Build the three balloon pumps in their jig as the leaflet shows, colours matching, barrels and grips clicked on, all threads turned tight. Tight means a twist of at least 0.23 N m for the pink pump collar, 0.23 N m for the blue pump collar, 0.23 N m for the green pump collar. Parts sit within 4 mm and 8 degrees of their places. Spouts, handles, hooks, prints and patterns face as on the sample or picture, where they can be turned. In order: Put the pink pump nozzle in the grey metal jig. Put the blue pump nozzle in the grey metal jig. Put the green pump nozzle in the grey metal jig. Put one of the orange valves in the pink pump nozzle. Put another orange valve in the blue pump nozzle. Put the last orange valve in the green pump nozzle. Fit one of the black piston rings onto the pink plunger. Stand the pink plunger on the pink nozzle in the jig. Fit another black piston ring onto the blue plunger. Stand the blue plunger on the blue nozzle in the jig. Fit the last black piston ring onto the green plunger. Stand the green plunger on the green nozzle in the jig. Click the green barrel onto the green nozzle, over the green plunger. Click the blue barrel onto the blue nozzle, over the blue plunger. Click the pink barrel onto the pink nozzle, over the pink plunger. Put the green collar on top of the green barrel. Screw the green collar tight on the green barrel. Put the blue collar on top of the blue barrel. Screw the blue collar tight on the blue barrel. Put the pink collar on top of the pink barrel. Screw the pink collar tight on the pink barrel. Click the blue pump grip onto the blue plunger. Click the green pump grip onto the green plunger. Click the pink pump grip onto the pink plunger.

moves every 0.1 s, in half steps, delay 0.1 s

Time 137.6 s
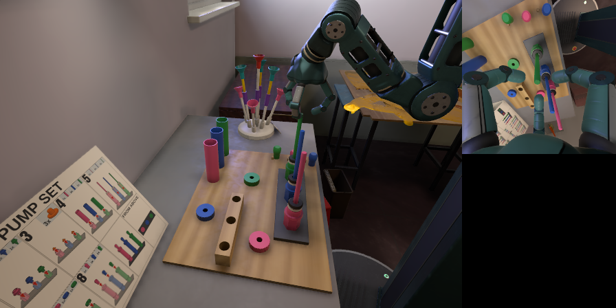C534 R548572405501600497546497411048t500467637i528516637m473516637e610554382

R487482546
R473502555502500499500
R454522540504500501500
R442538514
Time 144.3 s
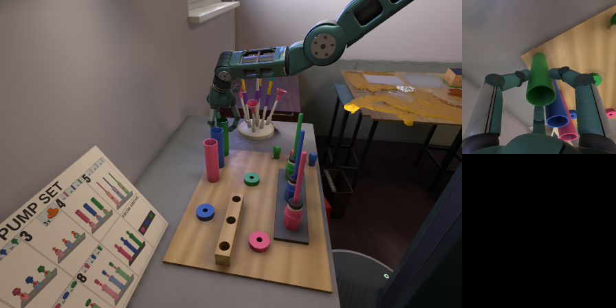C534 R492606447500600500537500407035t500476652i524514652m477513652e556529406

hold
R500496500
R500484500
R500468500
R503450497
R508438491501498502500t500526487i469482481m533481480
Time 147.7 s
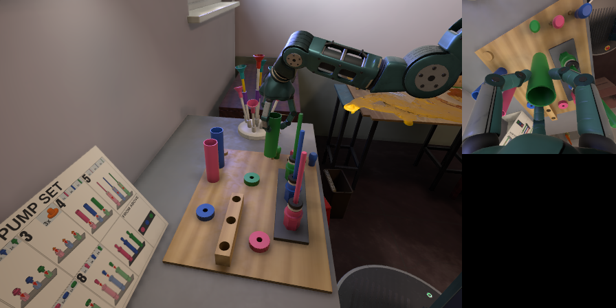C534 R532590420498600501539502408035t500477652i524514651m477513652e601539379

Ri460479471
R502486499i460479471
R502470499i460479470
R502446499501498502500i460479470
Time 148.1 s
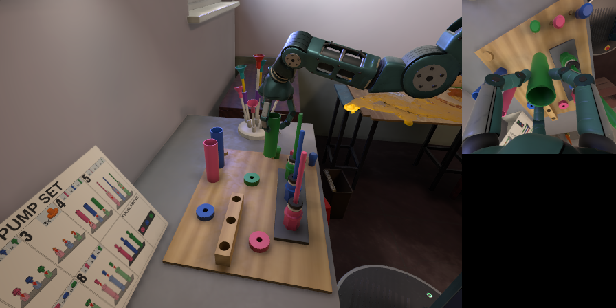C534 R532588420498600501539502408035t500477652i524514651m477513652e601539379

R503424497501496504500i460479470
R505410496501496504500i460479470
R508402493501496502500i460479470
R513400488503496501500i460479470
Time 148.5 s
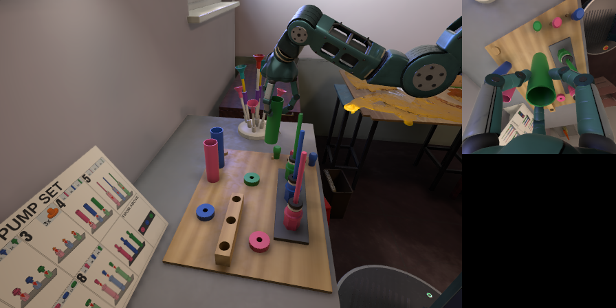C534 R532574420495600502541504409035t500477652i523514651m477513652e600539379

R516400484503496501500i460479470m541477469
R524406478501496502500i460479470m541477469
R533412471501496502500i460479470m541477469
R540430462501496502500i460479470m541477469
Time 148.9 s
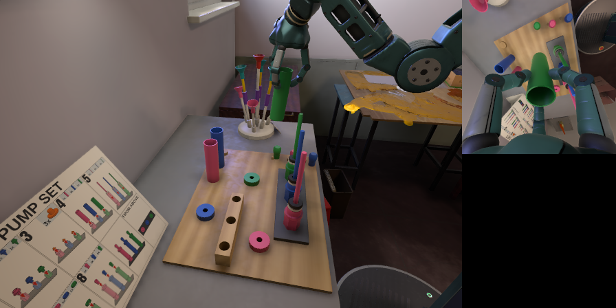C534 R536553417493600503544506410035t500477652i523514651m477513652e597536380

R549448455501496502500i460479470m541477469
R551470455501496502500i460480471m541477469
R547486458i460480471m541477469
R533502471i460480471m541477469
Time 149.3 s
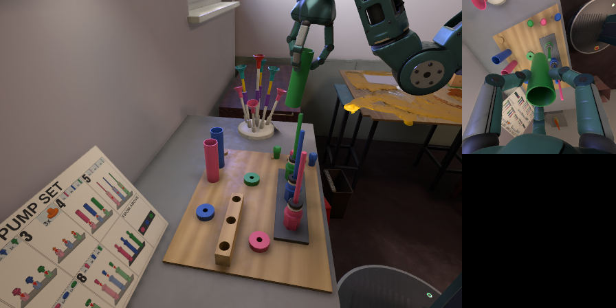C534 R546541408490599504546508412035t500477652i524514651m477513652e598537377

R514510485i460480470m541477469
R503512497i460480470m541477469
R500506500i460480471m541477469
Ri460480471m541477469
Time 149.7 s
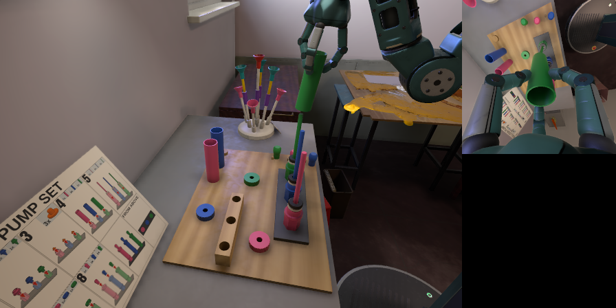C534 R551542404490599504547508412035t500477652i523514651m477513652e601540375

Ri460480471m541477469
Rt500532482i460480471m541477469
R500500500i460480471m541477469
Ri460480471m541477469
R496512501i460480471m541477469
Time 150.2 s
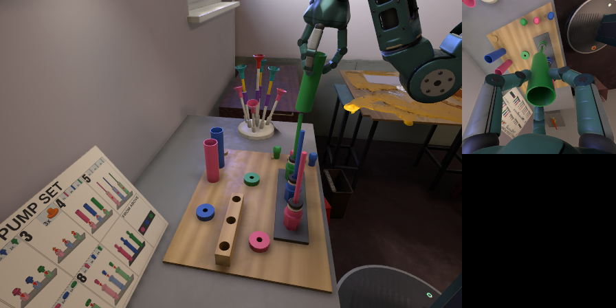C534 R551542404491599504547508412035t500477652i523514651m477513652e601540375

R492528501499500498500i460480471m541477469
R490552503499500496500i460480471m541477469
R491574505496500493500i460480471m541477469
R492592507493500492500i460480471m541477469
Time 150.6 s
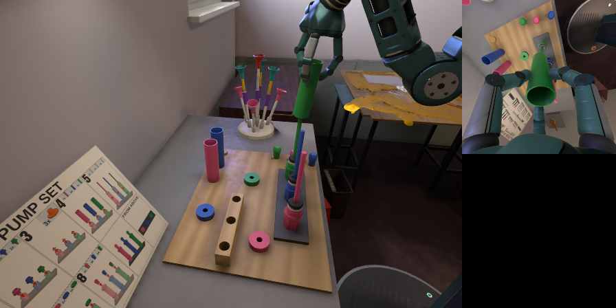C534 R549549404492600503547507412035t500477652i523514651m477513652e604542374

R490598507496500493500i459480471m541477469
R493594504496500495500i459480471m541477469
R496582501497500497500i459480471m541477469
R500560500i459480471m541477469
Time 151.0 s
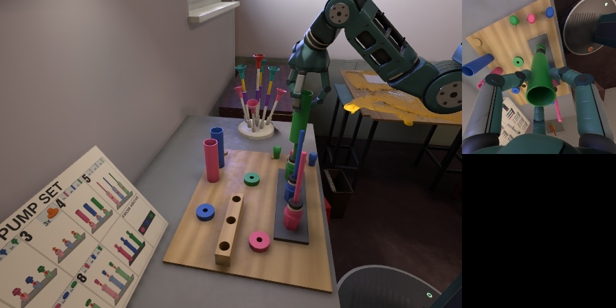C534 R548569405499600499547500412035t500477652i523514651m477513652e610546372

R502538499i459480471m541477469
R500518500i459480471m541477469
Ri459480471m541477469
Ri459480471m541477469
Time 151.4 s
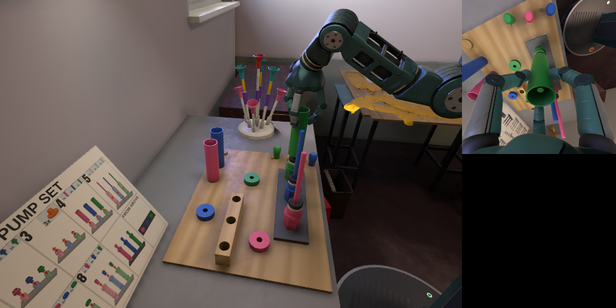C534 R548579405499600499547499412035t500477652i523514651m477513652e614547371

R500500500i459481471m541477469
Ri459481471m541477469
Ri459481471m541477469
Ri459481471m541477469
R501504502i459481471m541477469
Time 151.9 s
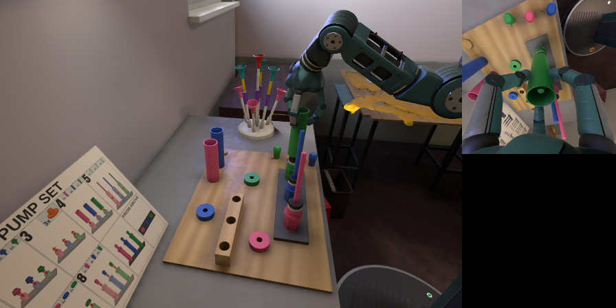C534 R547579405499600499547500412035t500477652i523514651m477513652e614547371

R503510501i459481471m541477469
R502514499i459481471
R500516500i459481470
R500518500i459481470
